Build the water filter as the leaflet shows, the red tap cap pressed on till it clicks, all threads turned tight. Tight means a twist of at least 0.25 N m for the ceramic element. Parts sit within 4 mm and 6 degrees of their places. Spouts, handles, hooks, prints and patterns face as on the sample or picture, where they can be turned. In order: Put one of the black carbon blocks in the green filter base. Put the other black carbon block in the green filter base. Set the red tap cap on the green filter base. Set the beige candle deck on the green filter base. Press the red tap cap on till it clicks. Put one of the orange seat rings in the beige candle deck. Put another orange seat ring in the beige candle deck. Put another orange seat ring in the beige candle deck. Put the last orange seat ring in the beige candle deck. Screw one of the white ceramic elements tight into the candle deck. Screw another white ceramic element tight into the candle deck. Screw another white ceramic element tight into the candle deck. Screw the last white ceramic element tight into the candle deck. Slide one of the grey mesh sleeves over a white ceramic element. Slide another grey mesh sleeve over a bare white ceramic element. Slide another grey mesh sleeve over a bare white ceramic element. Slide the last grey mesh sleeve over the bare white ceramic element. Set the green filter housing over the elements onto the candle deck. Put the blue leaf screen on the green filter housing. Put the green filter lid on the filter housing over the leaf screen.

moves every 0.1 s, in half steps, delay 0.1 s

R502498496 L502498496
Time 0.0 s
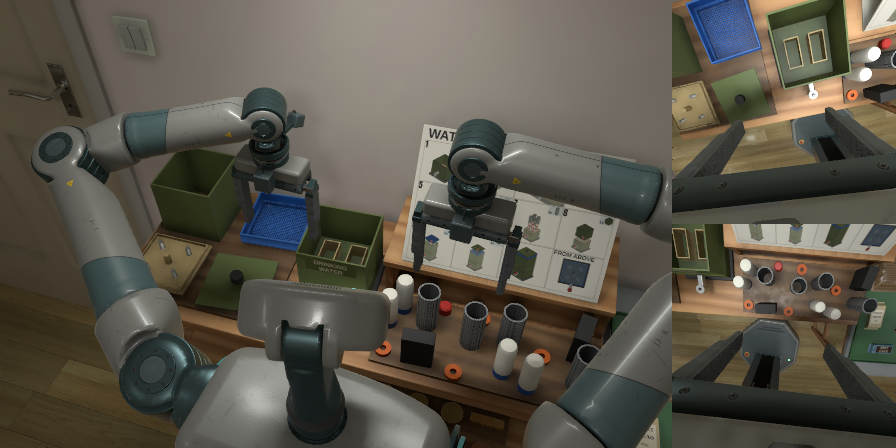C546 R544710422500600500593500463128e621656390 L465727468500600500593500463128e382673456

B500505501
B499517503
B497533505
B496546507
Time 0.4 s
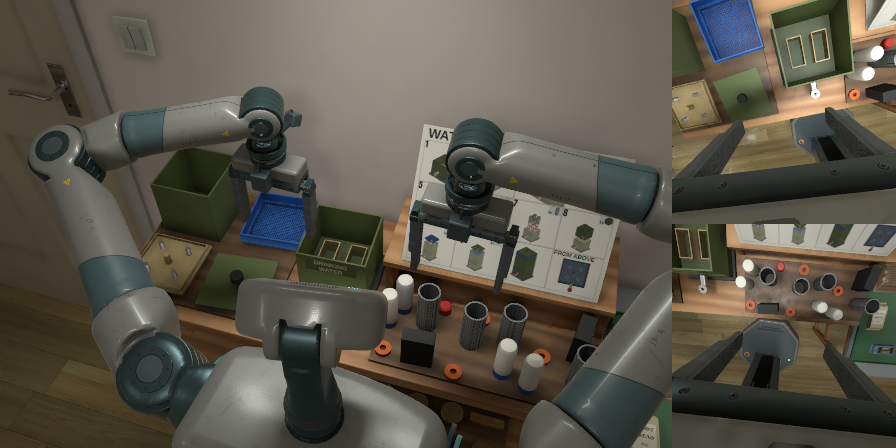C546 R541710423499600500593501464128e618656391 L462726468499600500593501464128e379673457

B496552508
L488500500 B496551508
B496542506
B498527504
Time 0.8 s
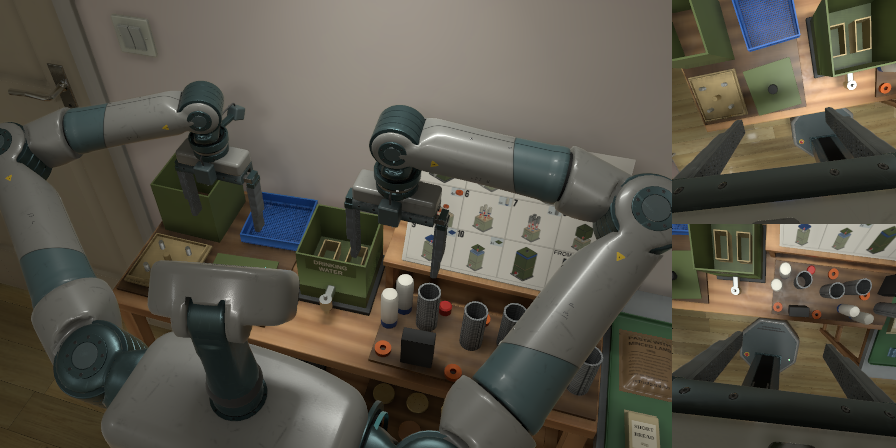C546 R515710431500600500594500466128e597655400 L435727475501600500594499466128e356673460

B499510502
R516500493
hold
hold
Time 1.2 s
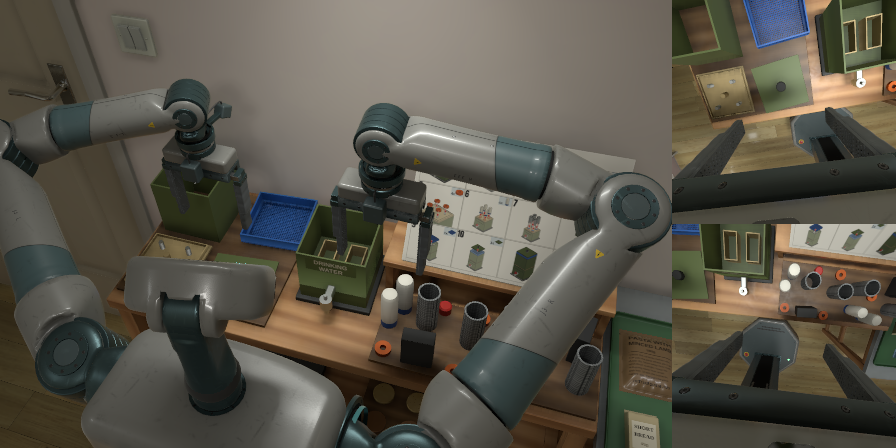C546 R513710432500600500594500466128e591656402 L433726475500600500594500466128e350673461

hold
hold
hold
hold
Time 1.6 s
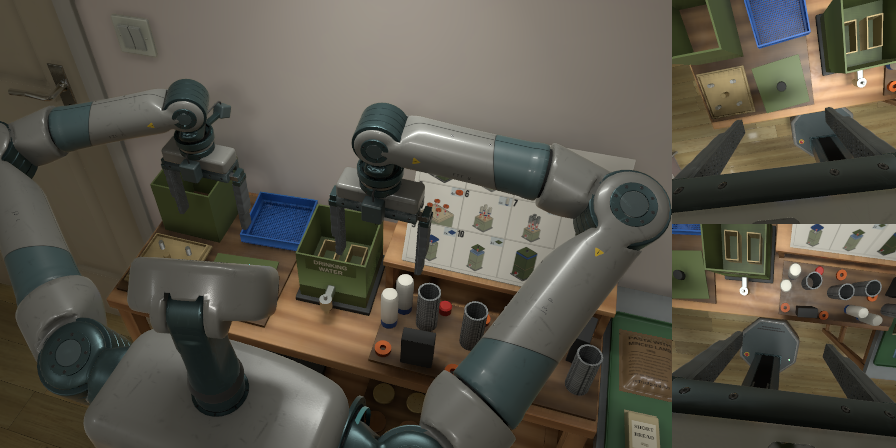C546 R511710432500600500594500466128e590656403 L431727476500600500594500467128e349673461

hold
hold
hold
hold
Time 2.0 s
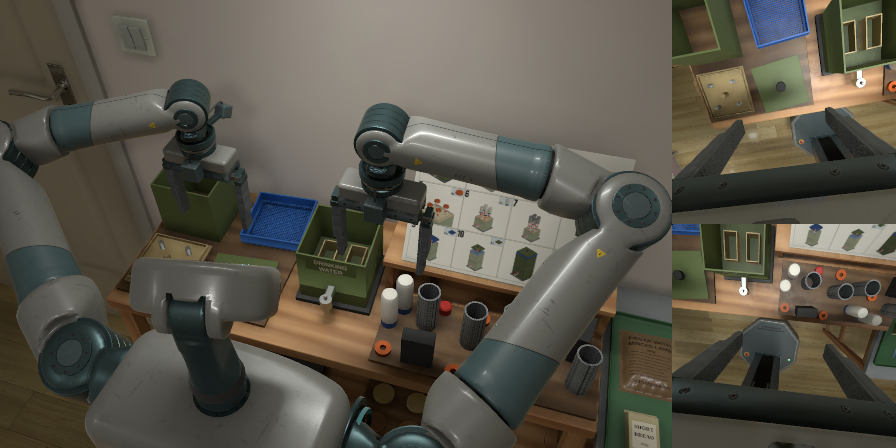C546 R512710432500600500594500466128e590656402 L432727475500600500594500466128e349673461

R523488499500500500495 L480496507500500500490
R553482499500502500485 L458496518500498500473
R589490501500504500500 L432508533500496500500
R614506501500504500491 L412524543500496500483
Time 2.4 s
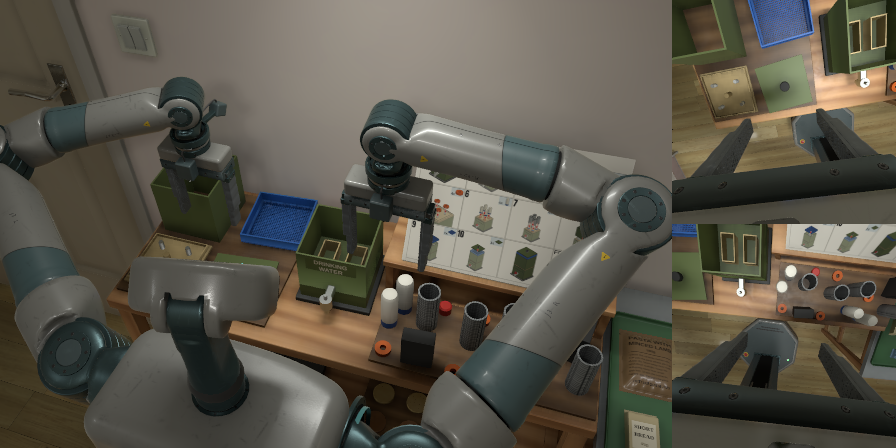C546 R516708433500600500594500466113e592656401 L428727477500600500594500467101e347674460

R629526503500506500500e580550425 L400542548502496501500
R635538504500506500490e577554422 L397552550502496501484
R636546502500506500500 L397558550502494501500
R636552502501506498491 L398562549502494501485
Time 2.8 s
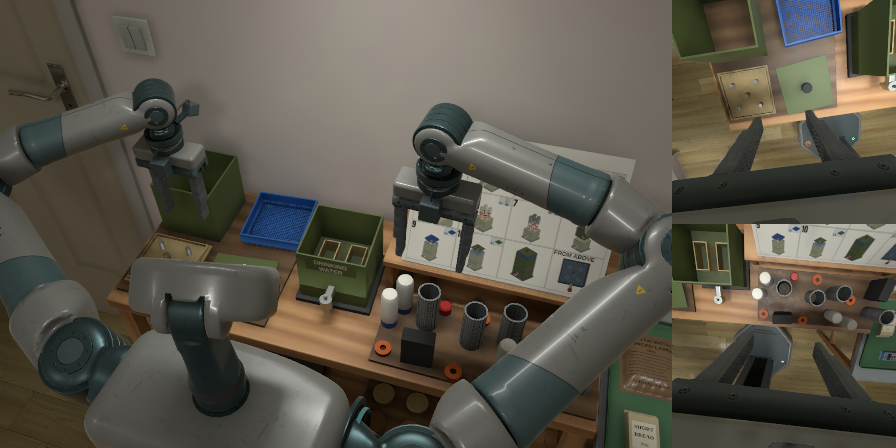C546 R536712434499600500593501463094e604663390 L413733485501600500595499469068e337680453

R634554501 L400566548e452534458
R632558502501506498491 L403568547502496501492e459532462
R631560504 L418566541e469524469
R631562504501506498492 L432560531502496501500
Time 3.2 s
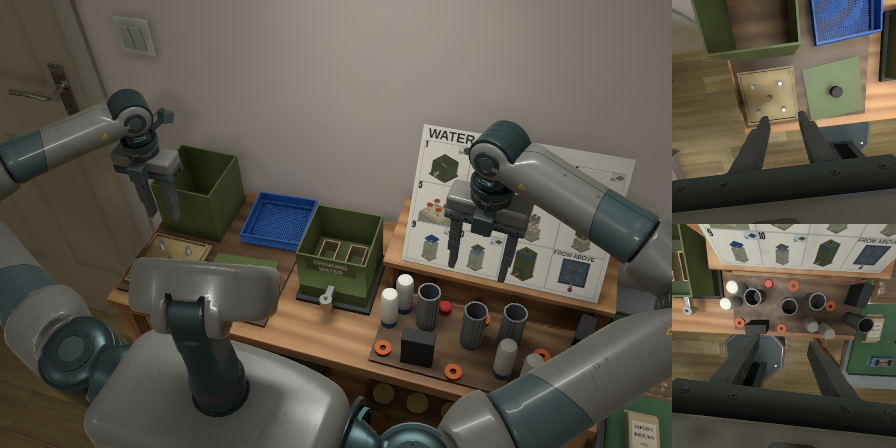C546 R557721434499600500592501460076e614673377 L397744494501600500596499472045e328686446

R629564503 L458542518
R629566503501506498491
R627566502e523538442
R627570502501506498492 L498500499
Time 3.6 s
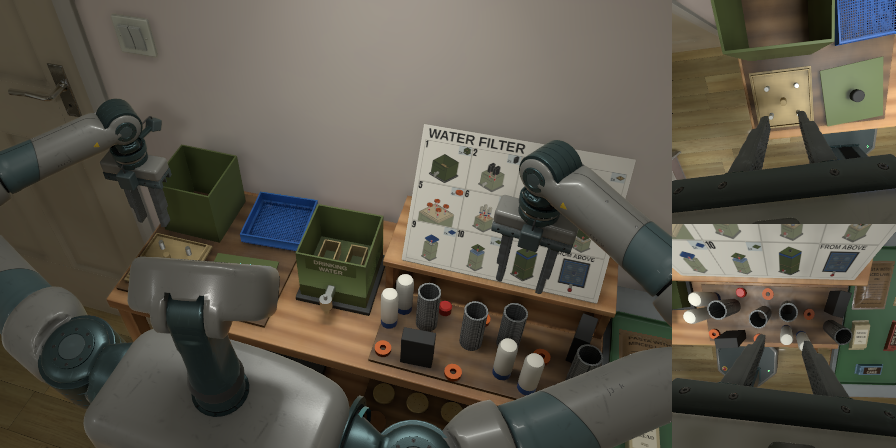C546 R577731435499600500591501458059e620681365 L390751497500600500596500473045e325689442

R624572502
R622574503501506498492
R619578504
R613582503501506498496
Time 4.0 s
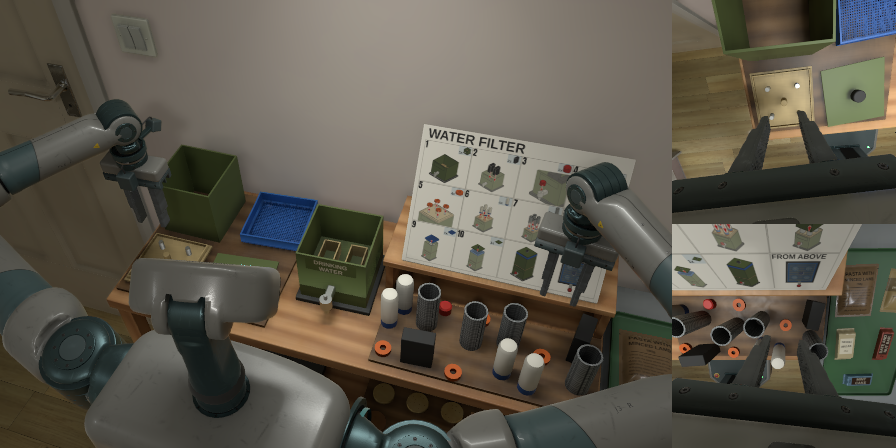C546 R597743436499600500590501455043e623687357 L390751497500600500596500473045e324690442

R598582501
R575576500
R547554498
hold
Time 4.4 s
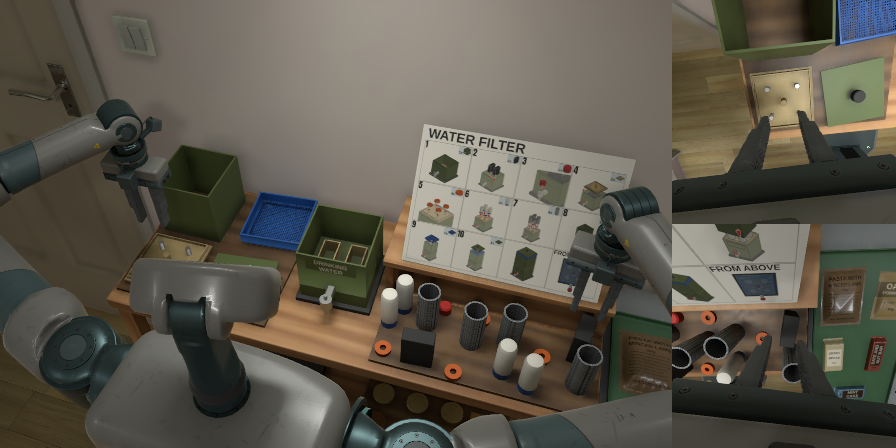C546 R612756436499600500589501454039e625693352 L390751497500600500596500473045e324690442

hold
hold
hold
hold
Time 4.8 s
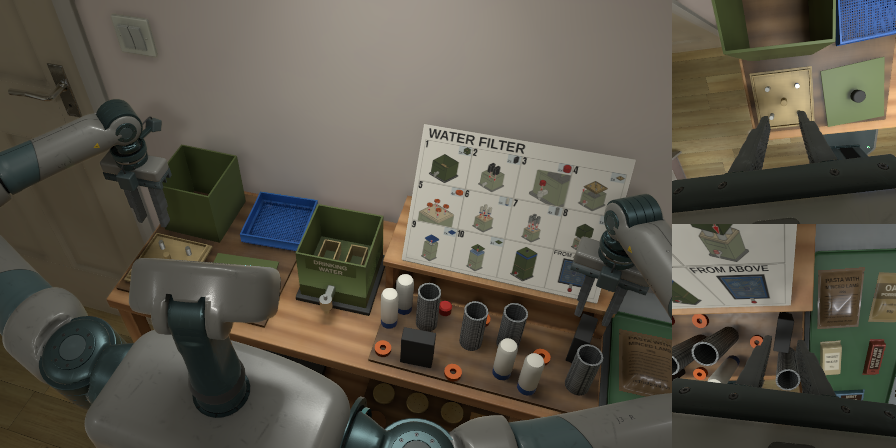C546 R613758436500600500589500453039e625694352 L390751497500600500596500473045e325690442

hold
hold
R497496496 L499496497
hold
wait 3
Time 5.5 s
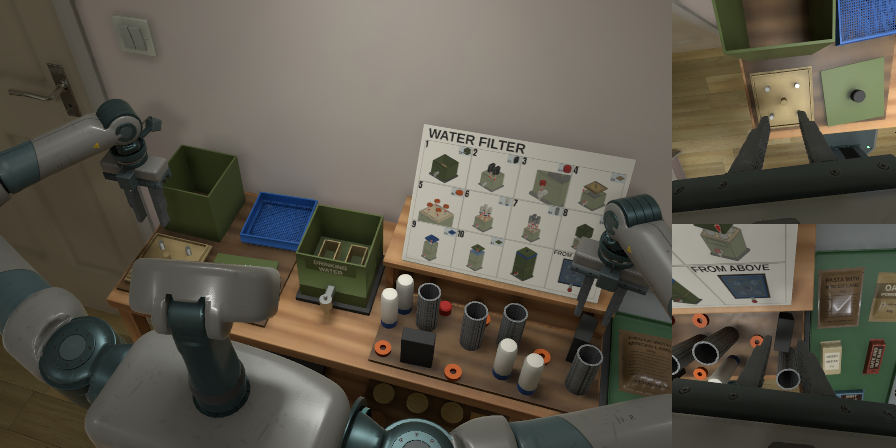C546 R613758436500600500589500453039e625694351 L390750497500600500596500473045e325690442

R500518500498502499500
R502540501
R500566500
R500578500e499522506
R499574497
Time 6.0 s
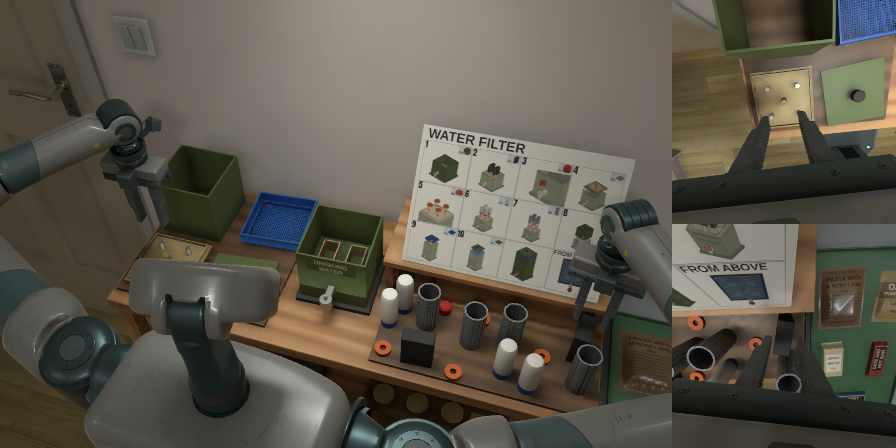C546 R613763437500600500588499453039e625696352 L390750497500600500596500473045e325690442

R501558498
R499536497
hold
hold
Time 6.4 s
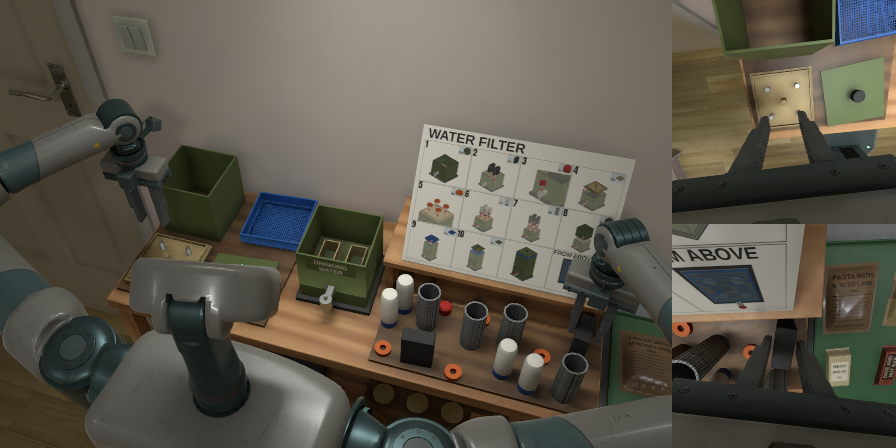C546 R613774437500600499588499453039e625699353 L390750497500600500596500473045e324689442

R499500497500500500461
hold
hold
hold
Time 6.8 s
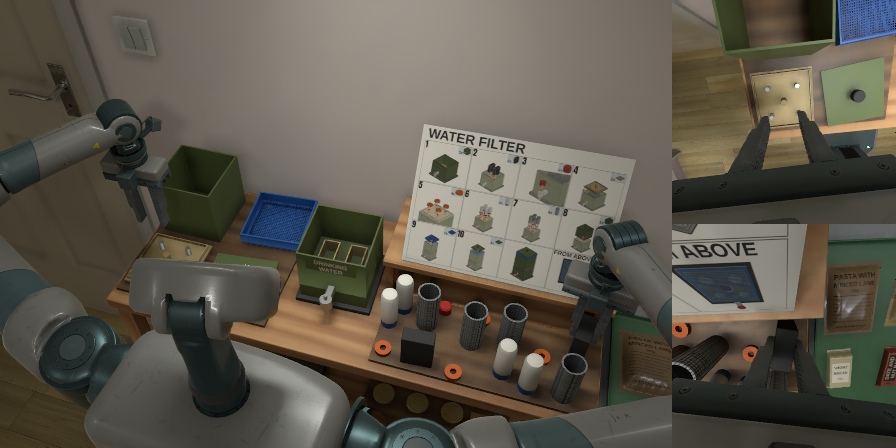C546 R613774437500600499588499453029e625699353 L390750497500600500596500473045e324689442

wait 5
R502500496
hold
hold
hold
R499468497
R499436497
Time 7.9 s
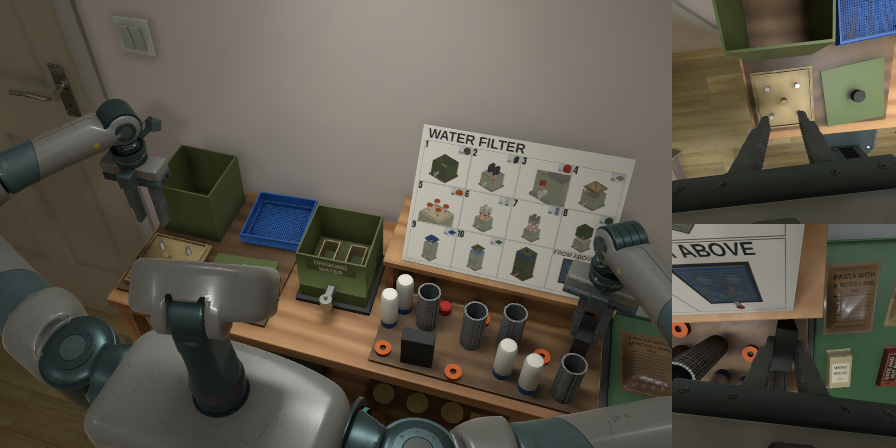C546 R614774437500600499588499453029e625699353 L390750497500600500596500473045e324689442

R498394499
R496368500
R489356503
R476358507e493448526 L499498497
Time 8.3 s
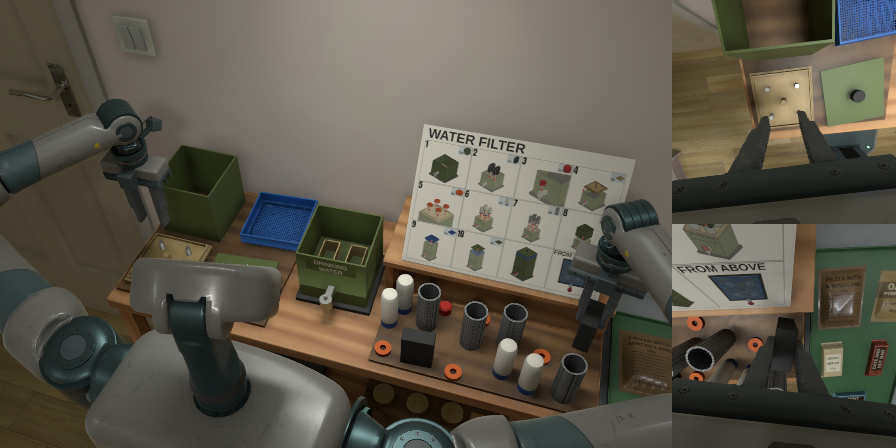C546 R613759436500600500588500453029e625695352 L390750497500600500596500473045e325689442

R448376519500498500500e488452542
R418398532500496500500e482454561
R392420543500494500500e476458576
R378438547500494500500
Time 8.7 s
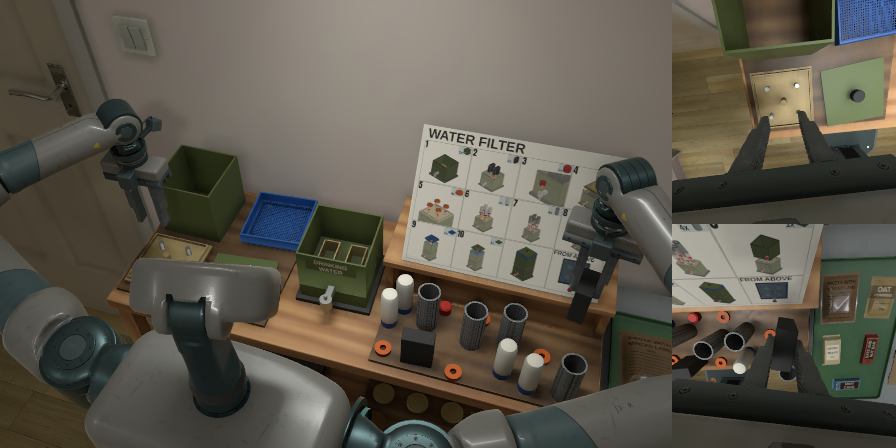C546 R605740440500600500589499454029e623688357 L390750497500600500596500473045e325689442

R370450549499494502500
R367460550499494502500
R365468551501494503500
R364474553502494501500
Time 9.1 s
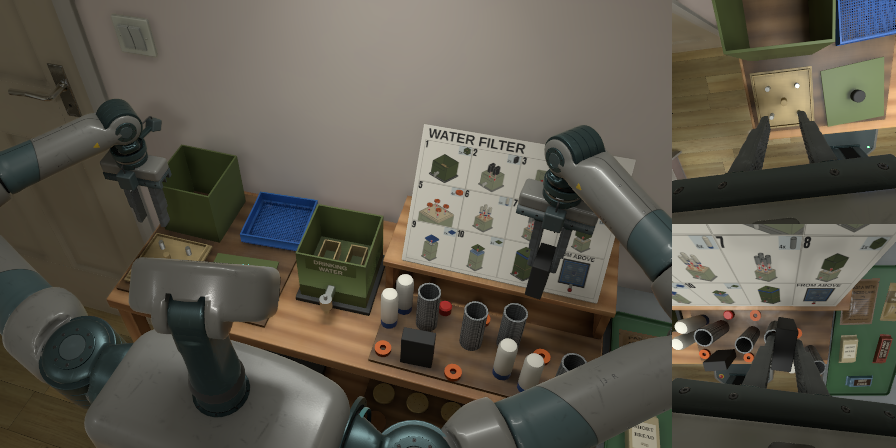C546 R585732449500600499590499457029e619682370 L390750497500600500596500473045e325689442

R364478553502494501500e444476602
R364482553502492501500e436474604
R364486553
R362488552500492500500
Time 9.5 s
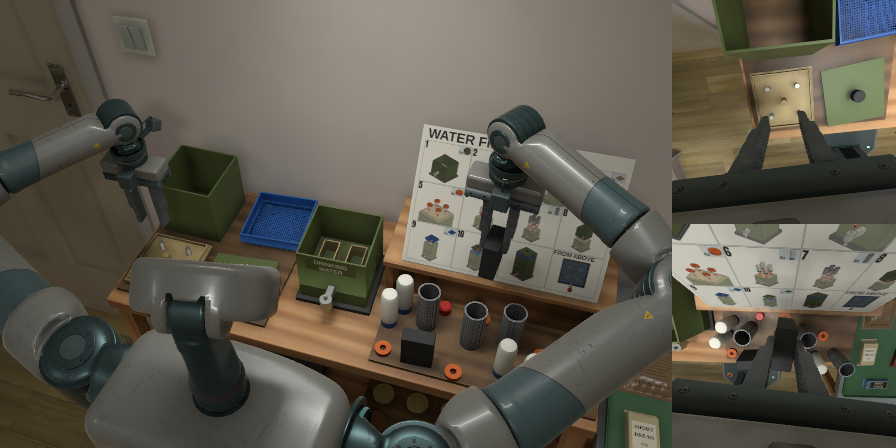C546 R563729457500600500592500460029e611679386 L390750497500600500596500473045e325689442

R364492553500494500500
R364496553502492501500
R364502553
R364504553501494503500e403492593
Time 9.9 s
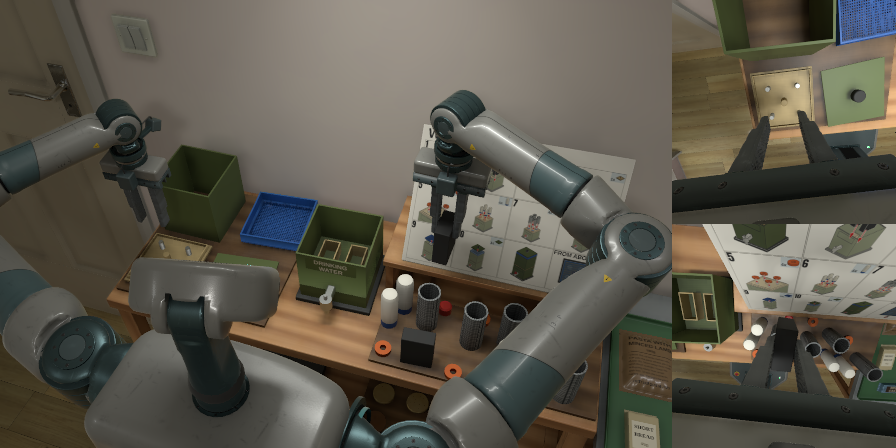C546 R542728466500600499593499463029e599676402 L390750497500600500596500473045e324690442

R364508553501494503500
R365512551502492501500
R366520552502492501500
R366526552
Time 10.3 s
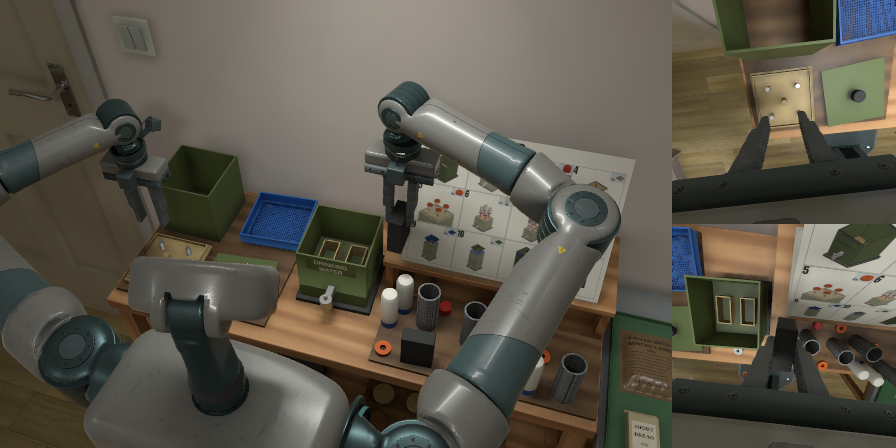C546 R520730475500600499594500467029e583675416 L390750497500600500596500473045e324689442

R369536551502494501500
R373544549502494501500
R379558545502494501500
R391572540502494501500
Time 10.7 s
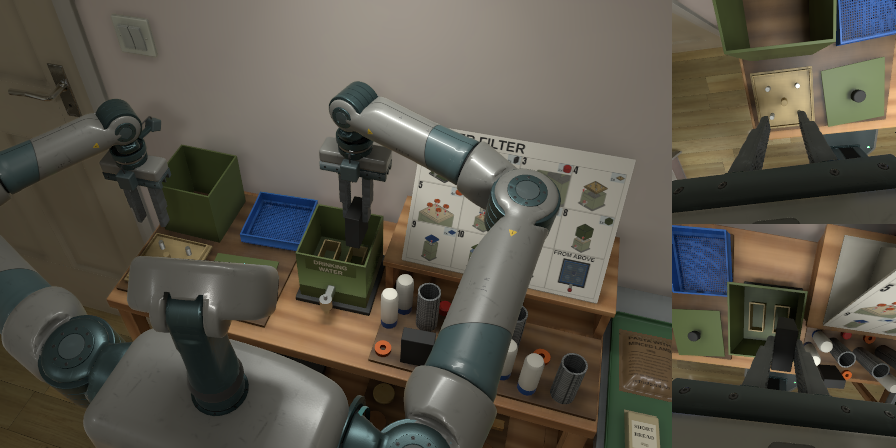C546 R499736484500600499595500470029e566677428 L390751497500600500596500473045e325689442

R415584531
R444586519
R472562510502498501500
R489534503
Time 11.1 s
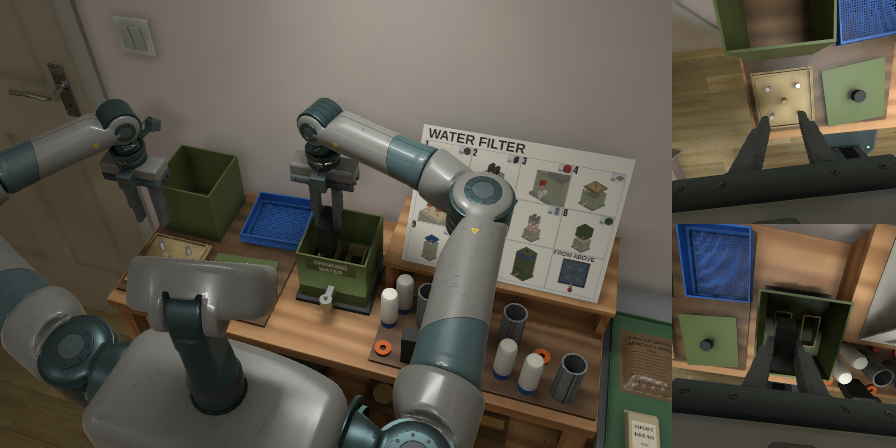C546 R486749490500600499596500472029e552684434 L390751497500600500596500473045e325689442

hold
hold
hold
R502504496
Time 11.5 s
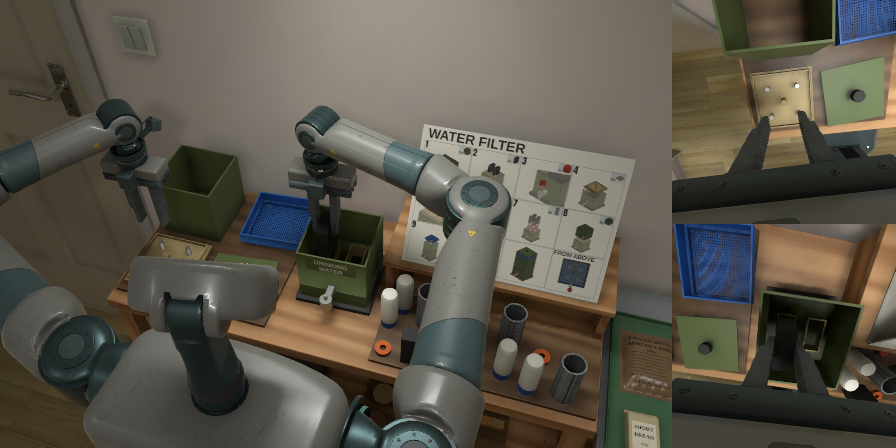C546 R485752490499600500596500473029e550687435 L390750497500600500596500473045e325689442

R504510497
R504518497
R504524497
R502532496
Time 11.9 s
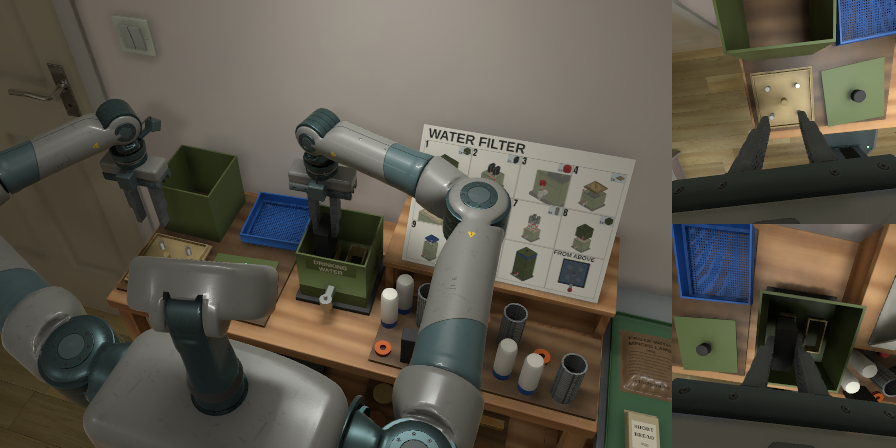C546 R485754490499600500596500473029e551688435 L390750497500600500596500473045e325689442

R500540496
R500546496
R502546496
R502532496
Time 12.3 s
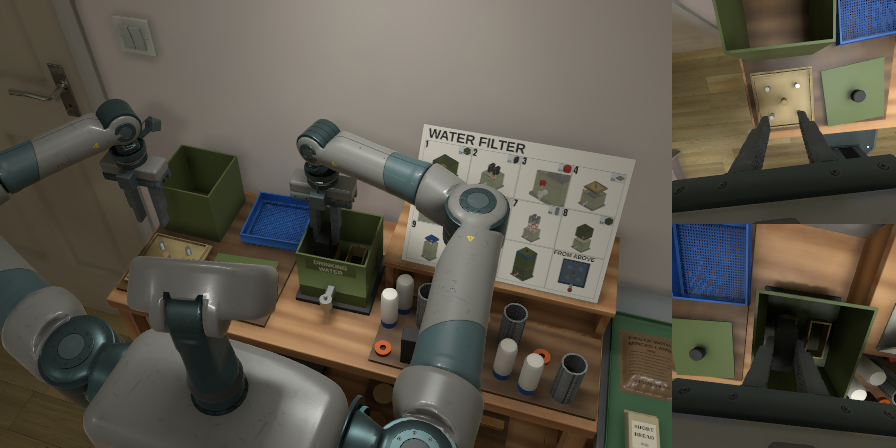C546 R485761490500600500596500473029e551692435 L390750497500600500596500473045e325689442

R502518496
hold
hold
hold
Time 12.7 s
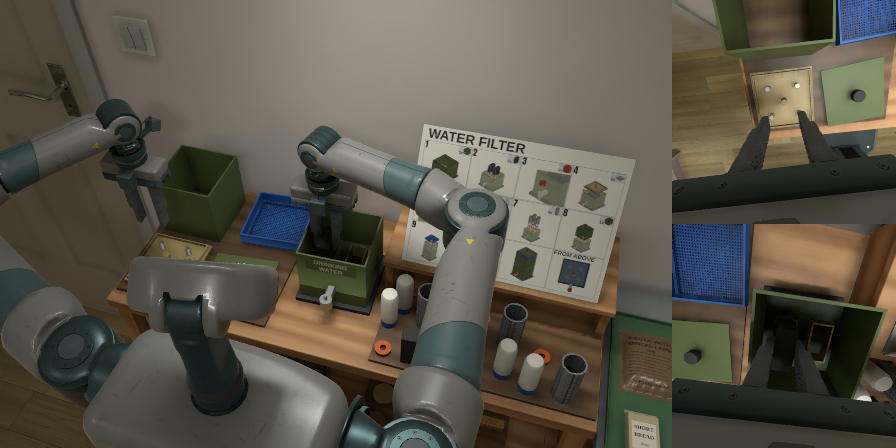C546 R485764490500600500596500473029e551694435 L390750497500600500596500473045e325689442

R501502498500500500510
R501502498500500500508
hold
hold
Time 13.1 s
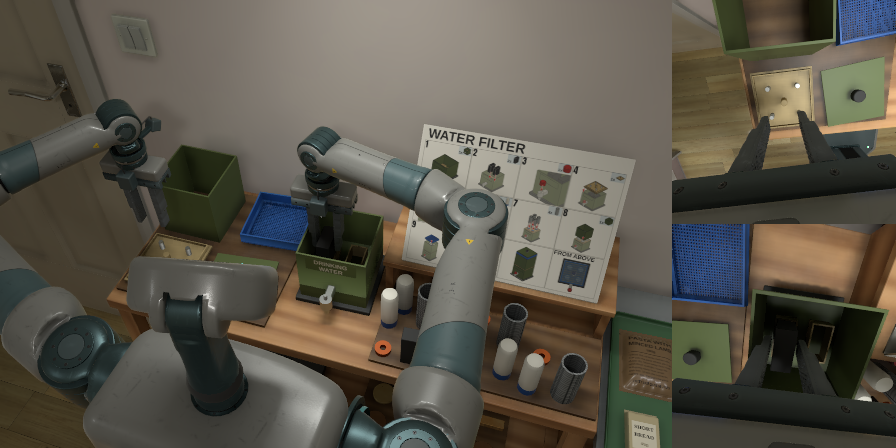C546 R485764490500600500596500473037e551694435 L390751497500600500596500473045e325689442

R500492496
R501464494
R509434489500500500505
R527410467e529446489
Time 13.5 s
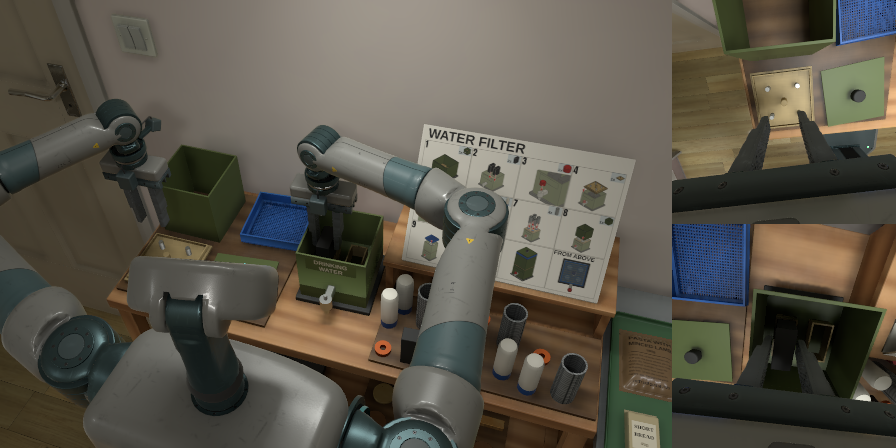C546 R485762490500600500596500473038e551694435 L390750497500600500596500473045e325689442

R549408440500498500505e563438473
R572426412e593452460
R586450394500498500507
R594476383
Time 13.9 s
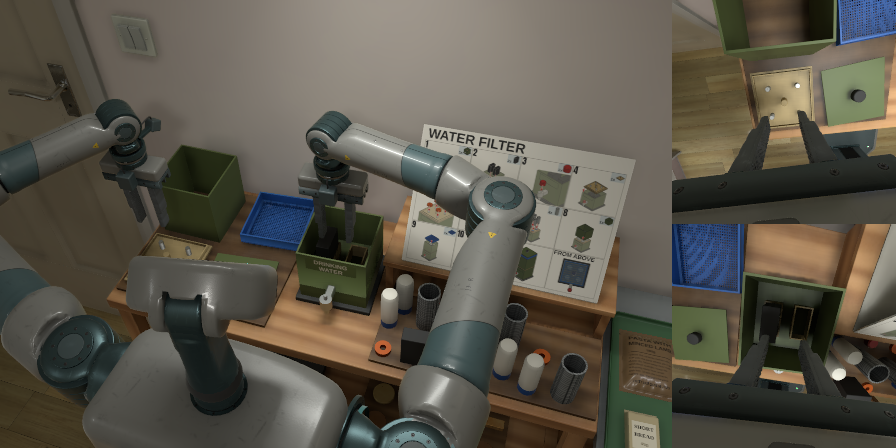C546 R492749481500600500596500473054e559685432 L390751497500600500596500473045e325689442

R598494380498498499505
R597508378
R598520376498496499506
R597530378
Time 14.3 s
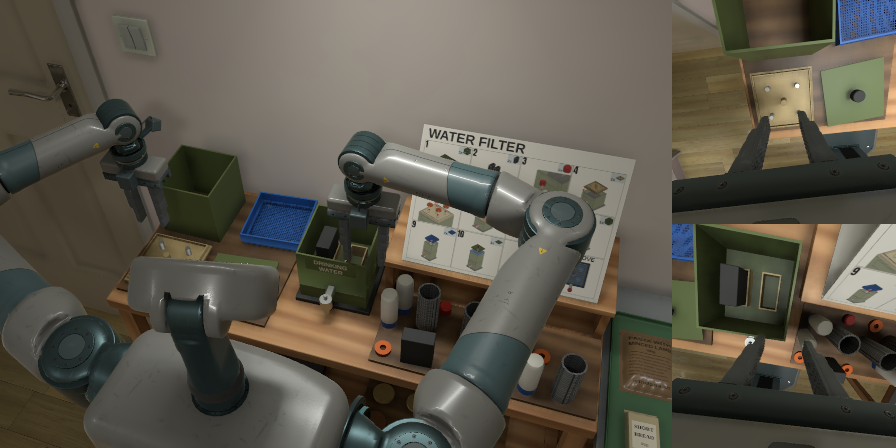C546 R507748463500600501597500474065e578683421 L390750497500600500596500473045e325689442

R597538378498498499505
R595548381498498499500e599528408
R590558387497498501503
R576566405497498501500
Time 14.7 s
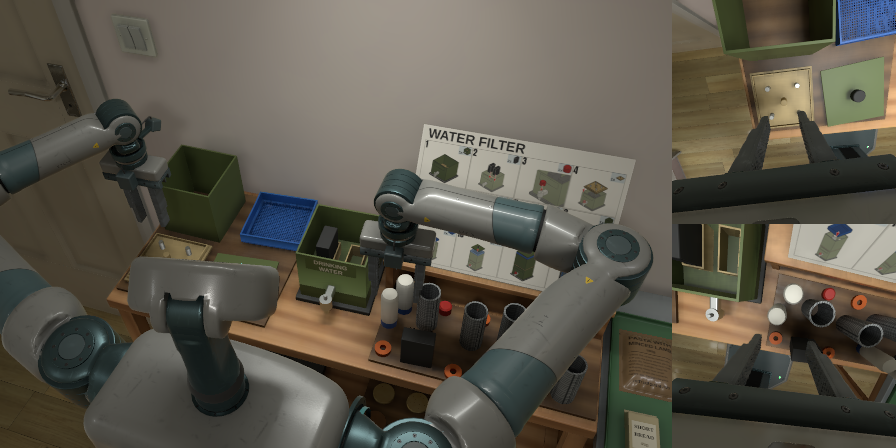C546 R522754444500600501597500476073e596687408 L390750497500600500596500473045e324689442

R558568424
R536552451
R519530474
hold
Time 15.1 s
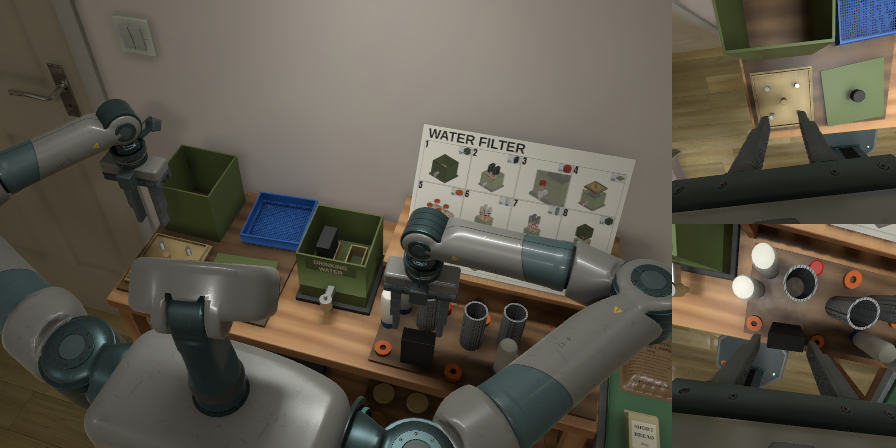C546 R531764433500600500597500476073e606693396 L390750497500600500596500473045e324689442

hold
hold
hold
R502522496
R502542496
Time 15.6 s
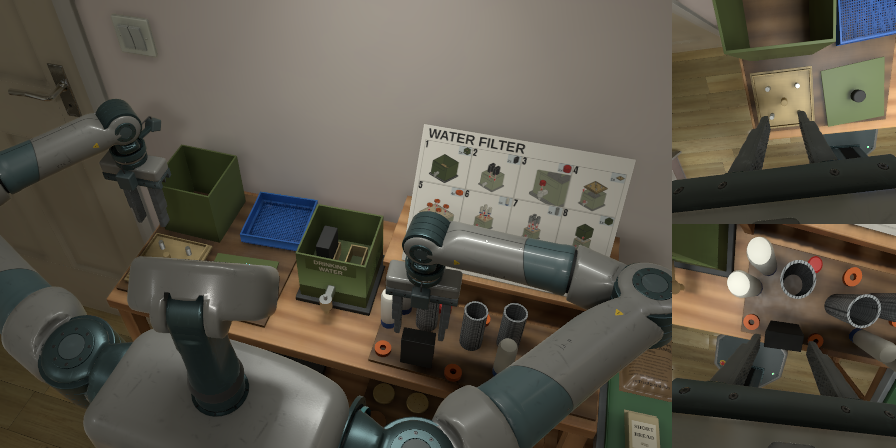C546 R531765433500600500597500476073e607694395 L390750497500600500596500473045e324689442

R500556496
R501552498
R501536498
hold
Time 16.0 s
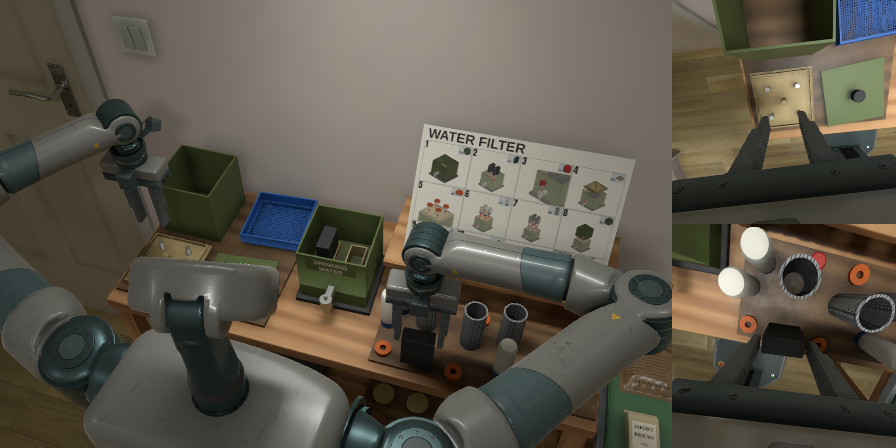C546 R531772433500600500597500476073e607699395 L390750497500600500596500473045e324689442

hold
R499500497501498498460
R499500497501498498460
R501500498500500500460
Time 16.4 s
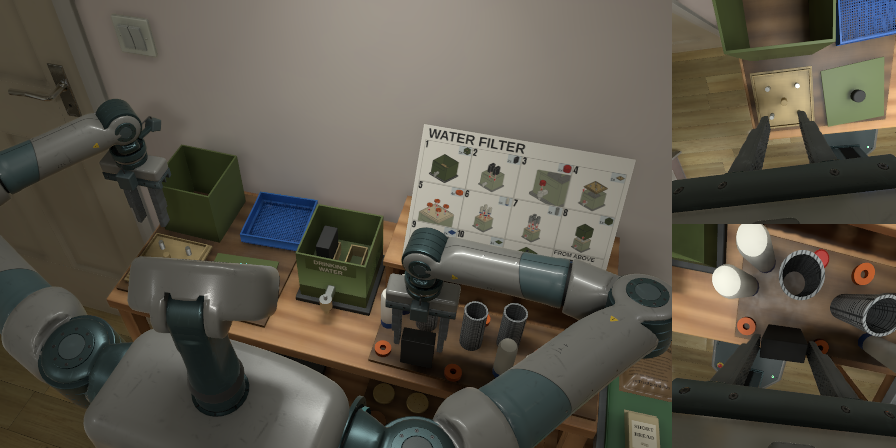C546 R531774433500600500597500477064e607701395 L390750497500600500596500473045e324689442

R502500496500500500490
R502500496502500501490
R502500496502500501490
hold
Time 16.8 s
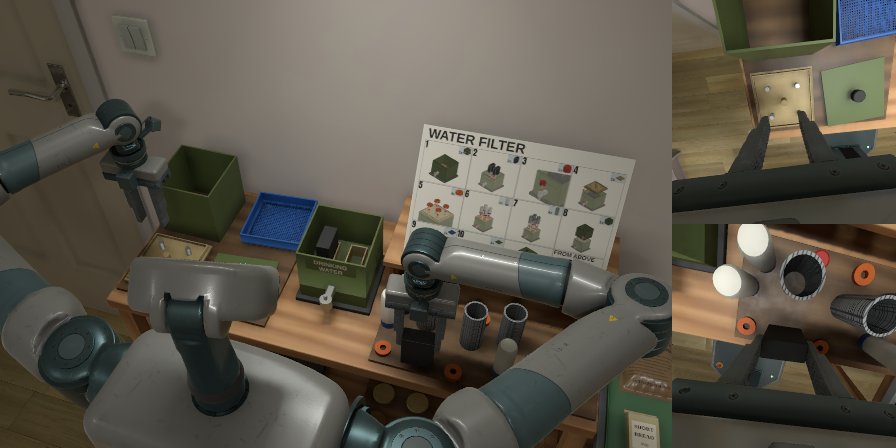C546 R531774433500600500597500477064e607701395 L390750497500600500596500473045e324689442

hold
hold
hold
R501468498e498474504
R499432502500502500500
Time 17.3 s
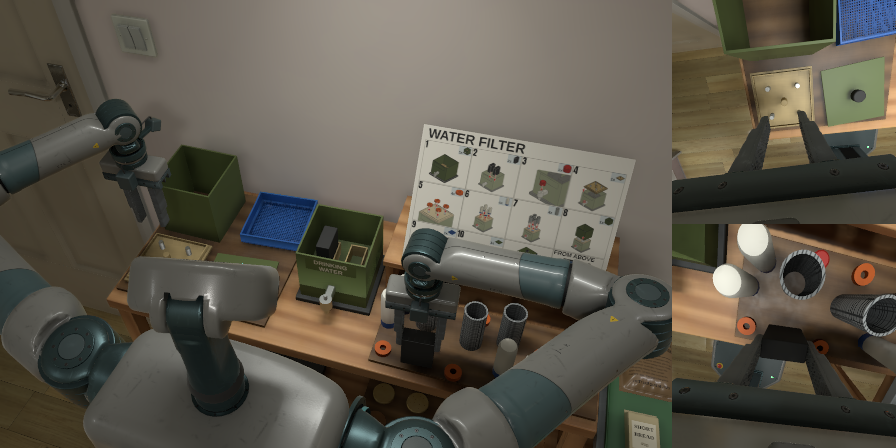C546 R531774433500600500597500477064e607701394 L390750497500600500596500473045e324689442

R490394515500514500500
R478374531500530500500
R468368549500546500500
R461370563500558500500
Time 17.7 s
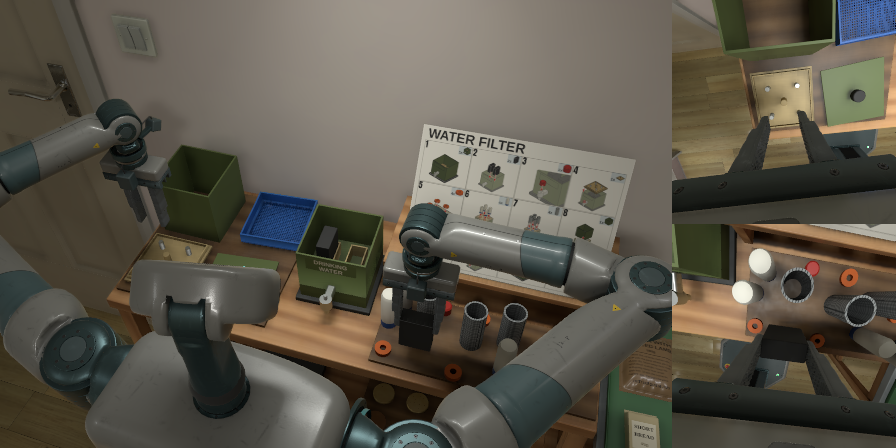C546 R529759436500600500595500468064e606692396 L390750497500600500596500473045e325690442

R455376573500566500500e439418557
R451382580500572500500e431416558
R447388587500578500500
R444394593502584501500
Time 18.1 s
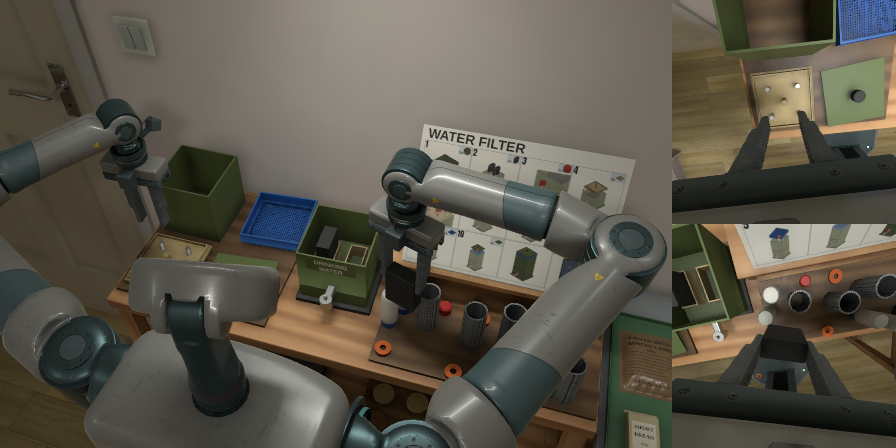C546 R522740448500600499577499437064e597679405 L390750497500600500596500473045e325690442

R439404599503590499500
R435418606503596499500
R431442613503602499500
R430474614503604499500
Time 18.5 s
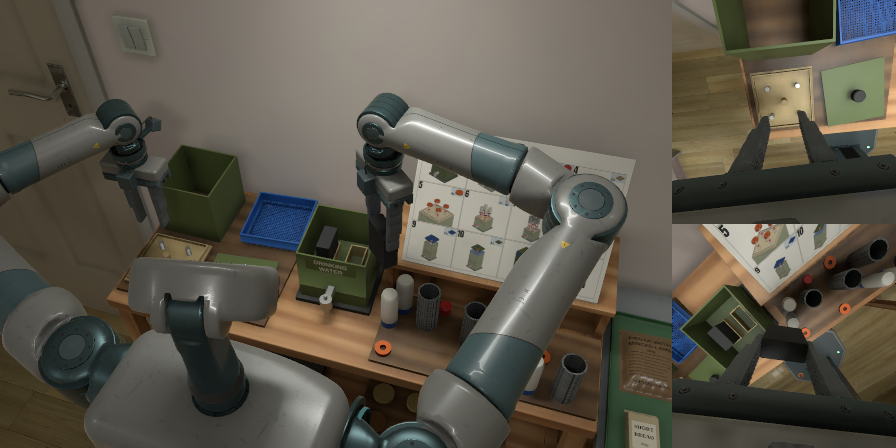C546 R513725464500600499538499407064e583668414 L390750497500600500596500473045e325689442

R437522607503596499500e397498562
R447568592503582499500e417526555
R462608568503560499500e444552544
R475630546504542500500e466570536
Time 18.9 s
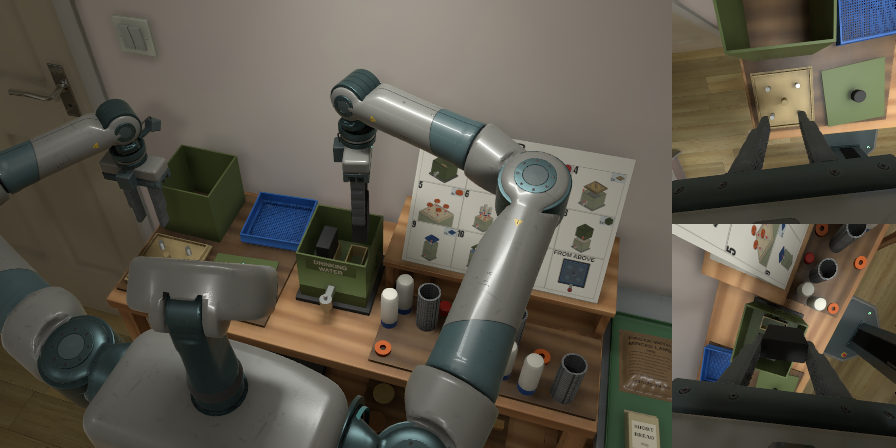C546 R502729481501600499487499401064e567666424 L390750497500600500596500473045e325689442

R487632523503524499500e484574525
R494618511502512501500e492566518
R497580501e496548511
R499542497502502501500
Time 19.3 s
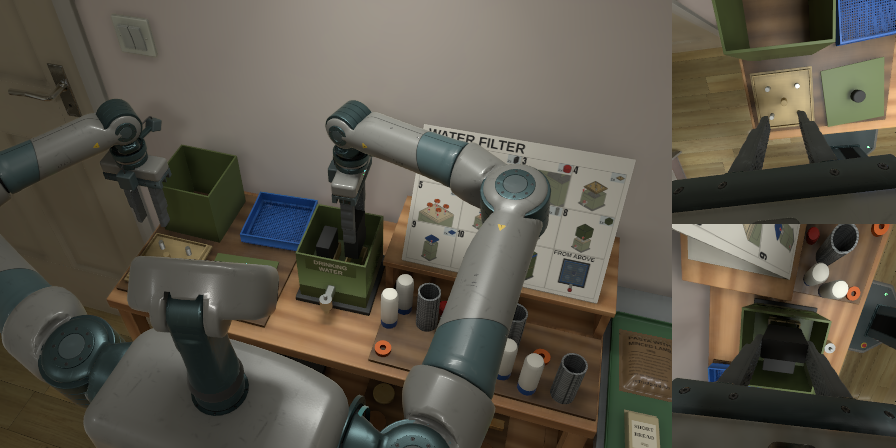C546 R500749486501600499473500404064e563676429 L390750497500600500596500473045e325689442

R500516496
hold
hold
hold
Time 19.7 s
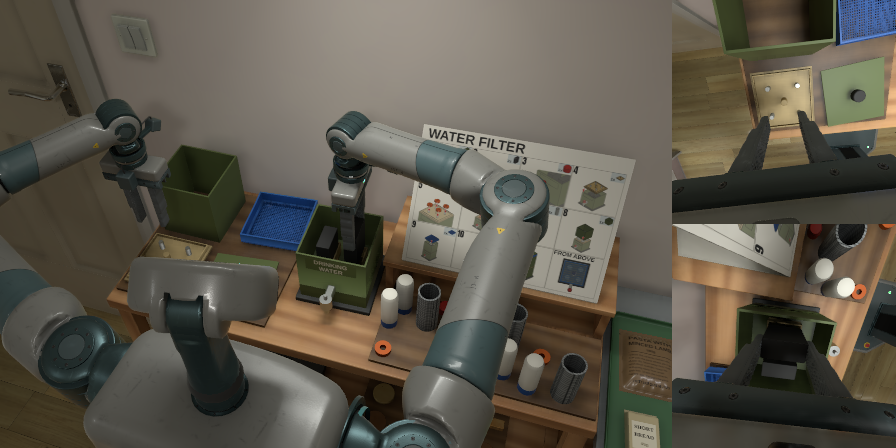C546 R500752486500600500473500404064e563679429 L390750497500600500596500473045e324689442

hold
hold
R502496496
R504496497
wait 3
R499502497
R499510497
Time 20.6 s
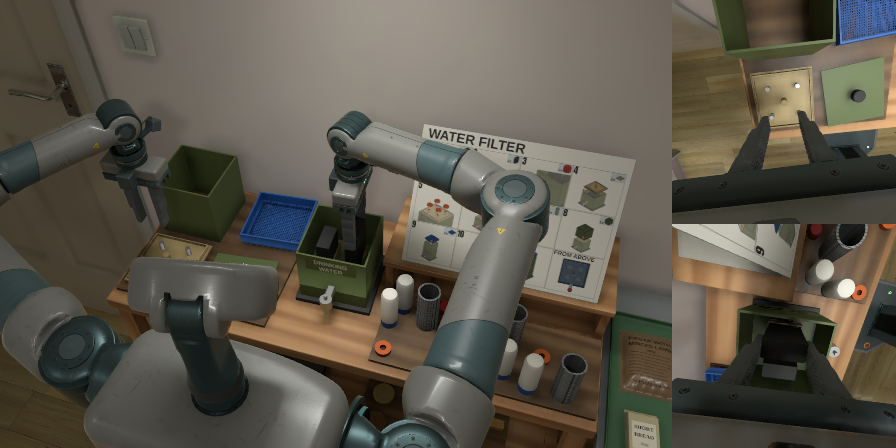C546 R500752486500600500473500404064e564679429 L390750497500600500596500473045e325689442

R499518497
R500524496
R500530496
R502538496
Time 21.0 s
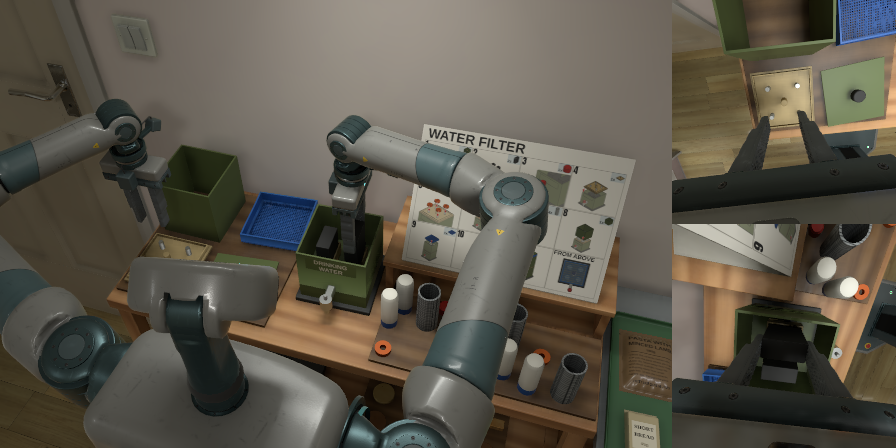C546 R500755486500600500473500404064e563680429 L390750497500600500596500473045e325689442

R502542496
R501542498
R499532497
hold
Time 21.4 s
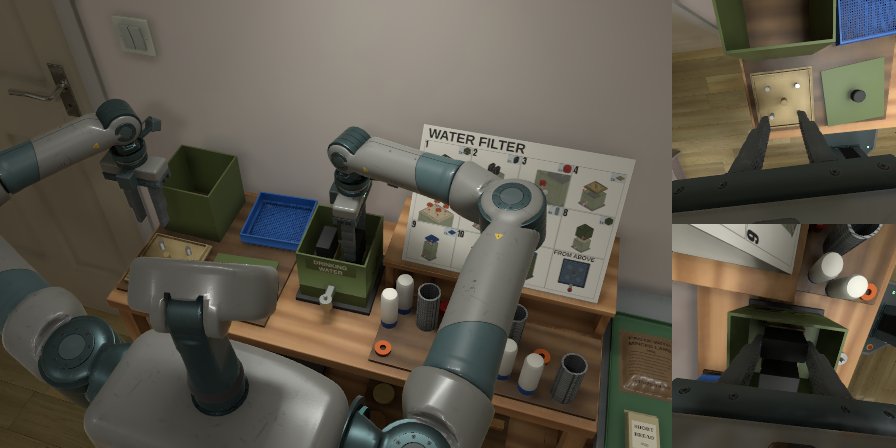C546 R500762486500600500473500404064e564684430 L390750497500600500596500473045e325689442

hold
R502498496
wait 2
R502498496500500500510
R502498496500500500508
